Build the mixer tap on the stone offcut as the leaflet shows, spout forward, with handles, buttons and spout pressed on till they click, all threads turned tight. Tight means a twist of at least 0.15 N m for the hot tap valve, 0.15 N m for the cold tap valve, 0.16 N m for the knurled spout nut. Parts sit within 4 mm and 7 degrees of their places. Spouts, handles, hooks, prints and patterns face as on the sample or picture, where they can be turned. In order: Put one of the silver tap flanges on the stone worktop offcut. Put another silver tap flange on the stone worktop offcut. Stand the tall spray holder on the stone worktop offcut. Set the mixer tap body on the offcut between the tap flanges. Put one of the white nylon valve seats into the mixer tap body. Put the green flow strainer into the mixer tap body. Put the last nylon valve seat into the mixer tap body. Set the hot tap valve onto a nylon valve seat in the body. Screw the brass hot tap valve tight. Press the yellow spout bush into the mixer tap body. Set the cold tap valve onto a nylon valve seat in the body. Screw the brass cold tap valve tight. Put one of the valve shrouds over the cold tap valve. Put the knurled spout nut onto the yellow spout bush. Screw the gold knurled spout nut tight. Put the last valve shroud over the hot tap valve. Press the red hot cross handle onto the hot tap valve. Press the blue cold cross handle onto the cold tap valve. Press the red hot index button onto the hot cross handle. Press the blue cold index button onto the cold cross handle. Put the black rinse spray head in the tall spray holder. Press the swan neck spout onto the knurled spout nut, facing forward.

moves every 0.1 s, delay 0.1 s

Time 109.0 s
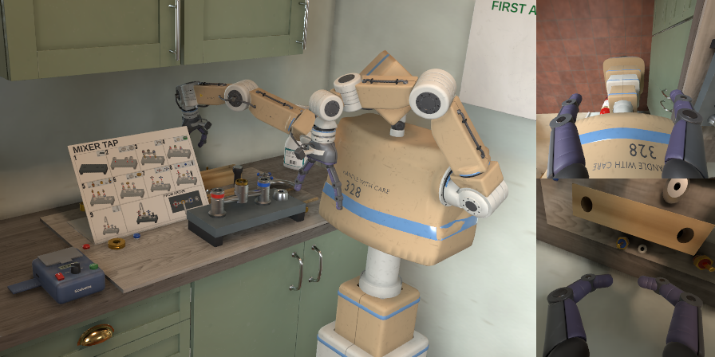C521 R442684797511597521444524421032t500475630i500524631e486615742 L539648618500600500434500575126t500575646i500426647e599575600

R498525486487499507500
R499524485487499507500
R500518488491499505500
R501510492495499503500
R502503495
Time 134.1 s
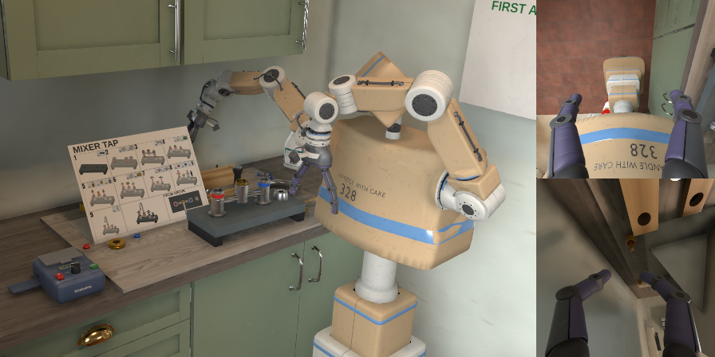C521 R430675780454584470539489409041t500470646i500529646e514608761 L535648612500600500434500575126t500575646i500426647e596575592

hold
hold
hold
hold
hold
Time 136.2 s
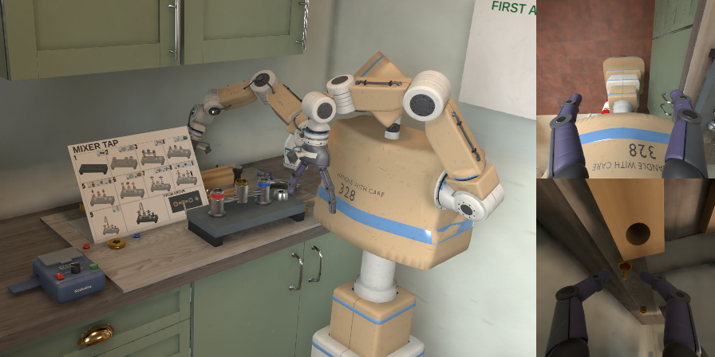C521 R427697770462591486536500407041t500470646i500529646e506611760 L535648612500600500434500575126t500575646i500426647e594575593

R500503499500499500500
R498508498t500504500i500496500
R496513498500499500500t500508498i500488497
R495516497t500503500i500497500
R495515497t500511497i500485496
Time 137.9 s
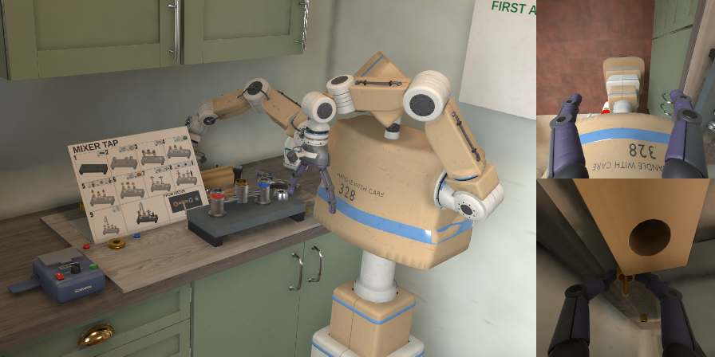C521 R423706768462591485537500407021t500481646i500519647e500618759 L535648612500600500434500575126t500575646i500426647e594575593

Rt500533481i500454469
Rt500533481i500454468
Rt500532482
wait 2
R502492500500499500500
R503483500500498501500
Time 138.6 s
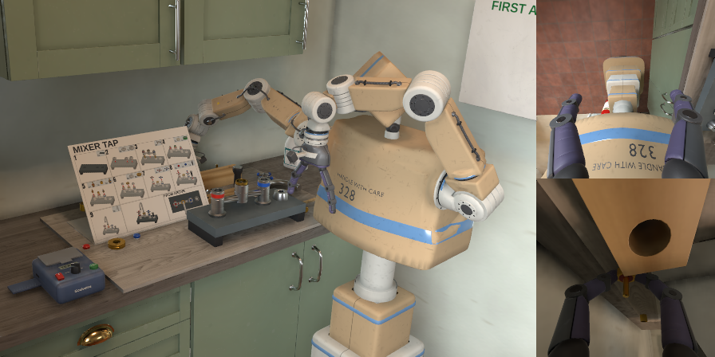C521 R423706768462591485537500407019t500483645i500518646e500618759 L535648612500600500434500575126t500575646i500426647e594575593

R505470500501496503500
R508460501501492505500
R517454506501488507500
R526456512502486508500
R531461517502487508500
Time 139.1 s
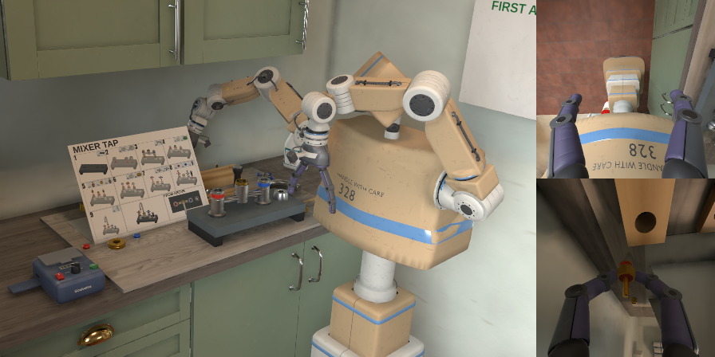C521 R428688770457588481550506413019t500483645i500518646e508609760 L535648612500600500434500575126t500575646i500426647e594575593

R530469517501489507500
R523479513501492504500
R515487508501496502500
R508493504500498501500
hold
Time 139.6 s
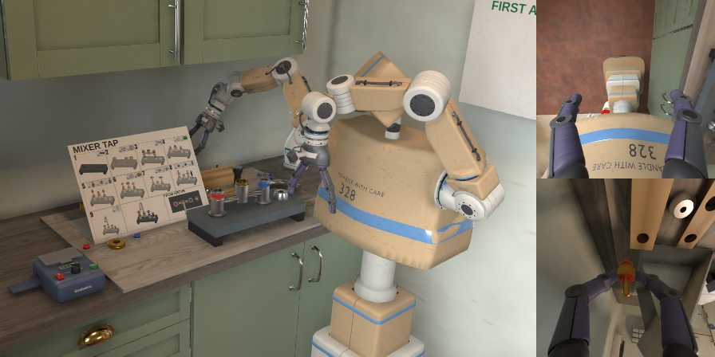C521 R439676777452585477561513422019t500483645i500518646e523601763 L535648612500600500434500575126t500575646i500426647e594575594

hold
hold
B500503500
B499514500
B498528500
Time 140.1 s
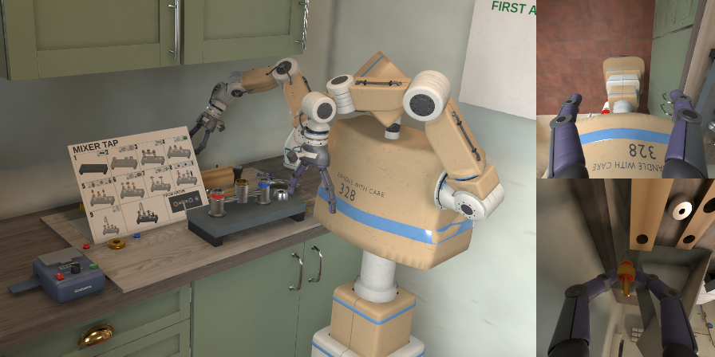C521 R439676777453585476562512422019t500483645i500518646e524601762 L535648612500600500434500575126t500575646i500426647e594575593

B497542500
B497551501
B497558501
B497558500
B497556500
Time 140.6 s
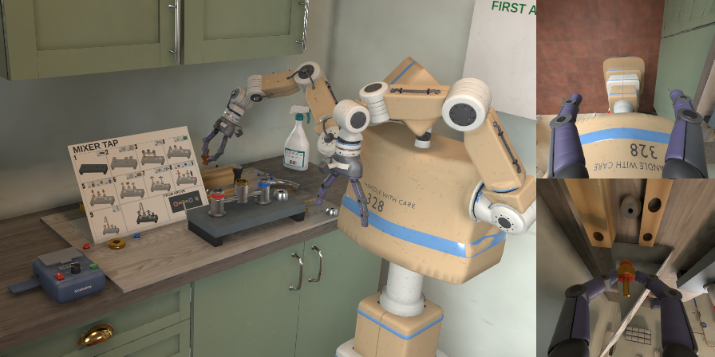C521 R458676758452585476562513422019t500483645i500518646e540600746 L554648592500600500434500575126t500575646i500426647e611575576

B497547500
B497536500
B498523500
B501509500
B506503500
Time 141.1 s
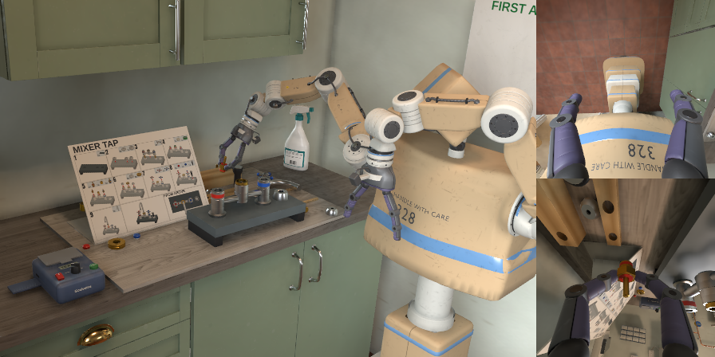C521 R472676744452585476561513422019t500483645i500518646e555601730 L568648579500600500434500575126t500575646i500426647e626575562

B514505500
B523509500
B531512500
B539515500
B544516499
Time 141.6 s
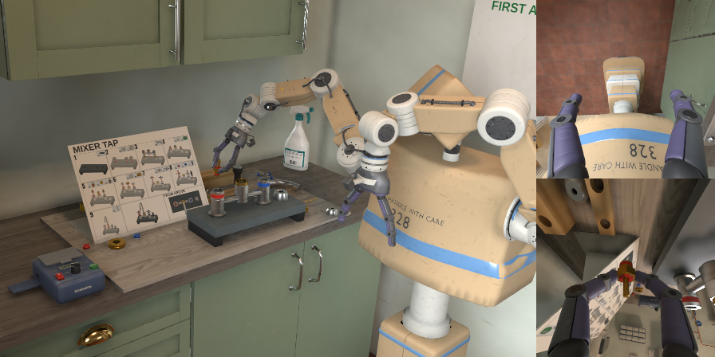C521 R467676734452585476561513422019t500483645i500518646e552601721 L562648568500600500434500575126t500575646i500426647e623575551

B547517499
B548519499
B548519500
B546518500
B542516500
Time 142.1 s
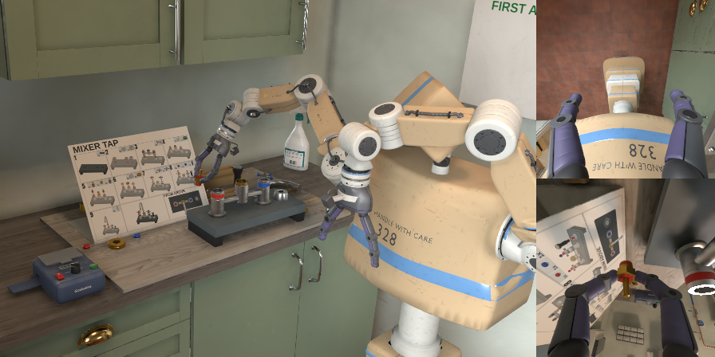C521 R454676710453585476561513422019t500483645i500518646e539601698 L549648544500600500434500575126t500575646i500426647e610575528

B536514499
B530511499
R502498501 B521508500
B512505500
hold
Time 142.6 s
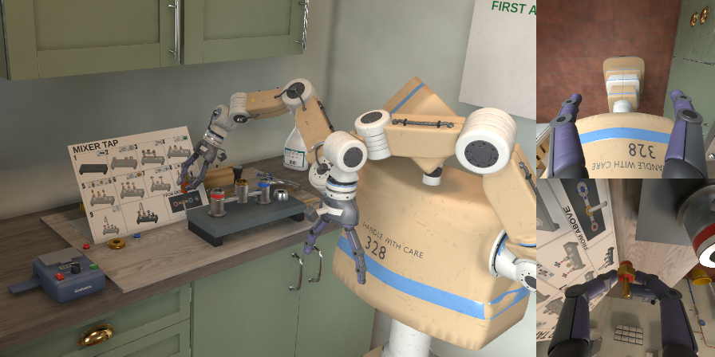C521 R445676694453585476561512422019t500483645i500518646e530601681 L541648529500600500434500575126t500575646i500426647e601575511

hold
hold
hold
hold
hold
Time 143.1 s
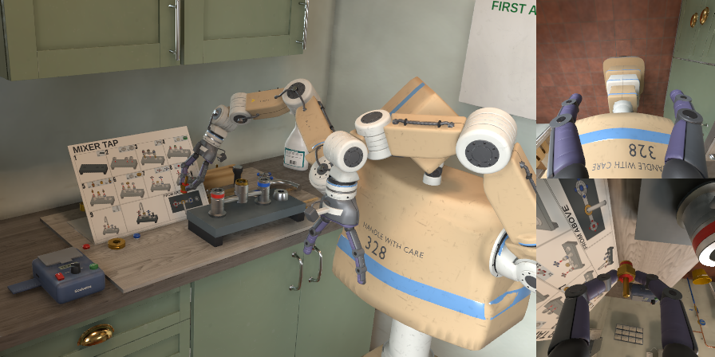C521 R446676694452585476561512422019t500483645i500518646e530601679 L541648529500600500434500575126t500575646i500426647e600575510

hold
hold
R503493499501496499500 L502499500
R506488497503492498500
R510484495505484496500
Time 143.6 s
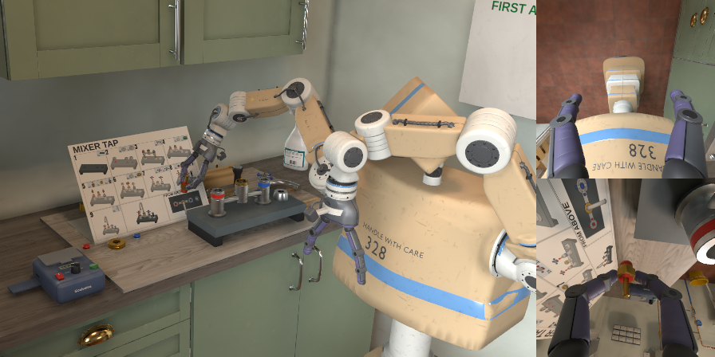C521 R446675694454586476564513424019t500483645i500518646e529600679 L541648529500600500434500575126t500575646i500426647e600575510

R515481494507477495500
R517482495507471494500
R519485496505468493500
R520488496504466493500
R520490496502467493500
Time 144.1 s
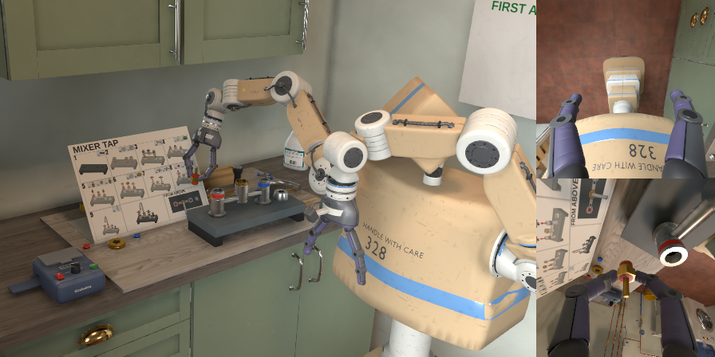C521 R455667691478592469593511466019t500483645i500518646e522594671 L541648528500600500434500575126t500575646i500426647e600575510

R522491496500466494500
R523492496499467495500
R523494496497469495500
R523497496496472496500
R519501497496480497500
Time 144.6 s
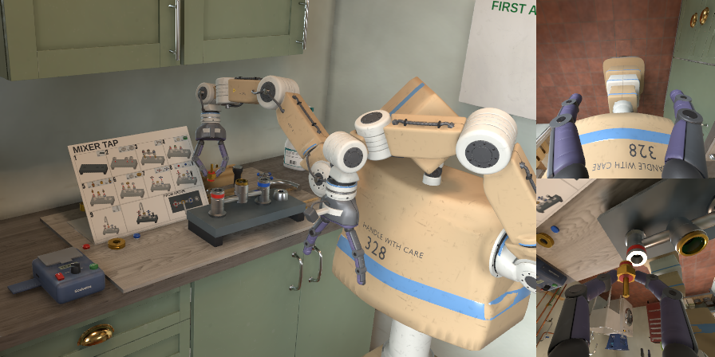C521 R466663689509593464596501526018t500483645i500518646e513595666 L541648528500600500434500575126t500575646i500426647e600575510

R513503498497488498500
R507502499
hold
R502498499500500500500
hold
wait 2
